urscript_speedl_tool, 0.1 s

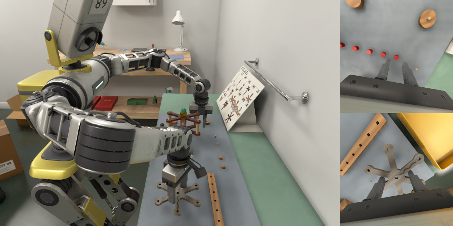R 26 542 522, 0 100 0, -54 0 -84, 62. L 152 553 984, -1 100 0, 100 1 -3, 33. Base. Camera 1386, 0 44 90, 100 0 0

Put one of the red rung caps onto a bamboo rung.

speedl(in_tool([0.000, 0.000, 0.000, 0.00, 0.00, 0.00]), a=5) # right
rq_move(121) # right
speedl(in_tool([-0.002, -0.002, 0.066, 0.00, 0.00, 0.00]), a=5) # left
rq_move(179) # left
set_base([0.000, 0.000, 0.00])
